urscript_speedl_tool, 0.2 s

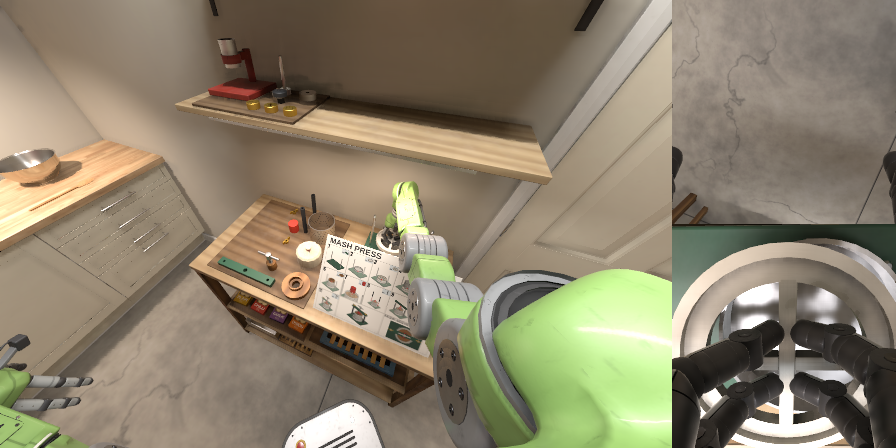R 242 740 619, -1 100 0, 93 1 -37, 3, tips 18 -7 146, 18 12 146, -18 11 146, -18 -8 146. L -642 602 88, -16 96 23, 97 19 -15, 126, tips 18 74 147, 18 -74 147, -18 -74 147, -18 74 147. Base. Head -21 46. Camera 1679, 0 72 69, 100 0 0

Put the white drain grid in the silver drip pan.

speedl(in_tool([-0.002, 0.001, -0.001, 0.01, 0.02, 0.00]), a=5) # right
rq_move(255) # right
set_thumb([0.000, 0.000, 0.000]) # right
set_index([0.000, 0.000, 0.000]) # right
set_middle([0.000, 0.000, 0.000]) # right
set_ring([0.000, 0.000, 0.000]) # right
speedl(in_tool([0.000, 0.000, 0.000, 0.00, 0.00, 0.00]), a=5) # left
rq_move(0) # left
set_thumb([0.000, 0.000, 0.000]) # left
set_index([0.000, 0.000, 0.000]) # left
set_middle([0.000, 0.000, 0.000]) # left
set_ring([0.000, 0.000, 0.000]) # left
set_base([0.000, 0.000, 0.00])
set_head([0.00, 0.00])
